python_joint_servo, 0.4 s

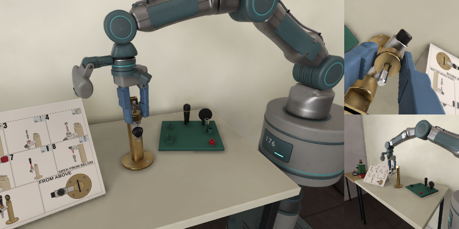R joints 3 50 54 0 76 69, 745 -32 227, 0 0 -100, 95 32 0, 36. Torso joints 219. Base. Camera 823 519 497, -32 -84 -43, -93 36 -2
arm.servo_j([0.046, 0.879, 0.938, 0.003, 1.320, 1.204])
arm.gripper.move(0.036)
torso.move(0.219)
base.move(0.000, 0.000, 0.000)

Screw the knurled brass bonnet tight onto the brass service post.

arm.servo_j([0.049, 0.883, 0.930, 0.002, 1.324, 1.309])
arm.gripper.move(0.028)
